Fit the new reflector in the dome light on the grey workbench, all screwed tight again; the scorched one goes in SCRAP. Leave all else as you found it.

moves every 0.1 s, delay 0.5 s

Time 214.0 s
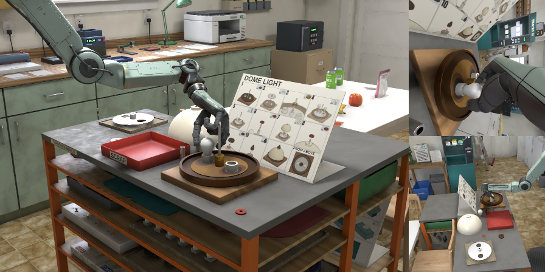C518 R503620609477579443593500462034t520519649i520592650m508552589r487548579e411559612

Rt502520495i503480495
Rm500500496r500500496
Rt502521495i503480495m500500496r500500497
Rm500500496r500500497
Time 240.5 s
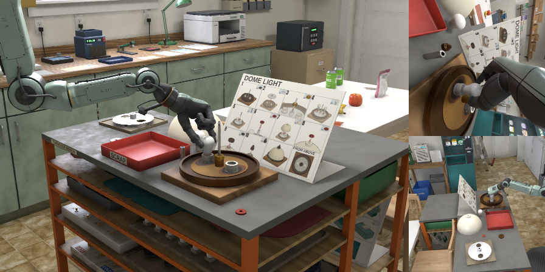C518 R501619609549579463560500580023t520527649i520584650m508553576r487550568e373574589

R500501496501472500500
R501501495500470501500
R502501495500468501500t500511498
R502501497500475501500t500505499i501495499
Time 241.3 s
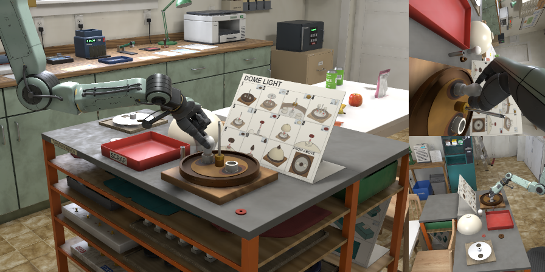C518 R501619608561578511482500598023t520527649i520584650m508554576r487552567e390571584

Rt500499500i500502500
Rt500495500i500506500m500500501r500499501
Rt500492500i500508500m500499506r500498506
Rt500495500i500506500m500499507r500496508
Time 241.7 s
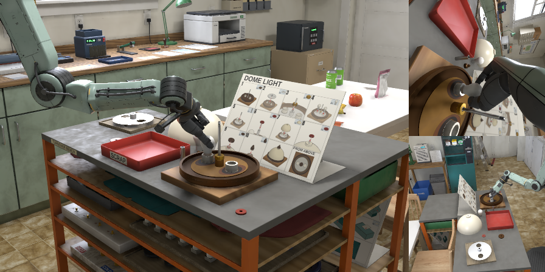C518 R501618608559579518471500596025t520525649i520586650m508554576r487552567e395569583

Ri500502500m500500507r500497508
R500500502500509500500m500500507r500499506
R499500504500522500500m500500506r500500504
R498500505500530500500t500498500i500502500m500499505r500500503
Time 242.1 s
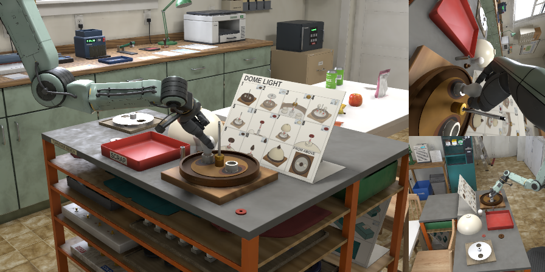C518 R501619608559579518471500596030t520523649i520589650m508554576r487552568e395569583

R498499505500531499500r500500502
R499499504500529499500
R501499504500526499500
R502500503500524499500
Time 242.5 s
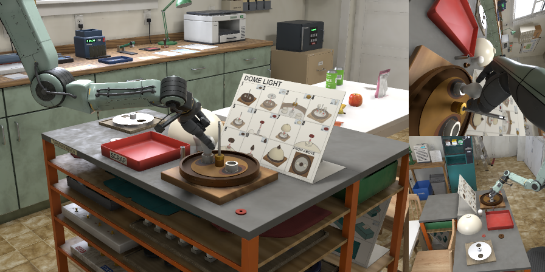C518 R501619609560579508486500599035t520519649i520593650m508553587r487548578e389571584

R501500503500522499500
R500499503500521499500
R501498503500521499500
R501499503500520499500
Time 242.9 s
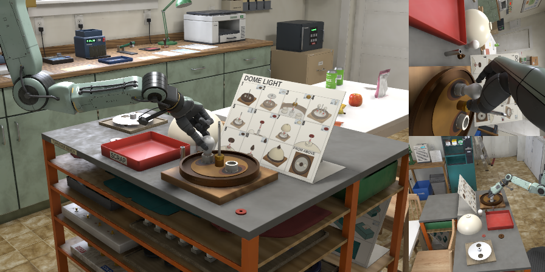C518 R501619609558579481530501595038t520517649i520595650m508552589r487548580e377573588

R502500503500520499500
R503500503500520500500
R503500502500520500500
R502500502499522500500
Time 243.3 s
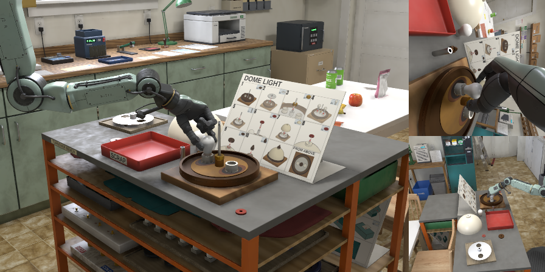C518 R501619609550579465557500582038t520517649i520595650m508552589r487548580e374574589

R502499502499524500500
R503500502500526500500
R504500501500529500500t500501500
R505500501500532500500t500502500i500498500
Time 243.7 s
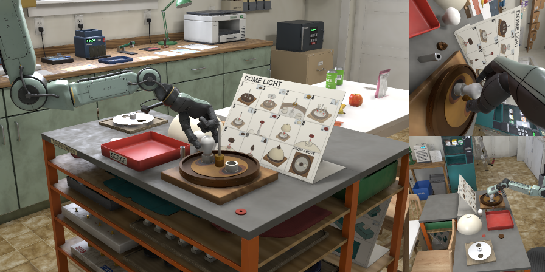C518 R502619610535579450582500558038t520517649i520595650m508552589r487548580e377573592

R505500501500532501500t500506500i500494500m500500499r500500499
R505500500500532501500t500502500i500498500m500500501r500500501
R504500499499531501500t500504500i500497500r500500501
R503499500499524501500t500505500i500495500m500500501r500500501
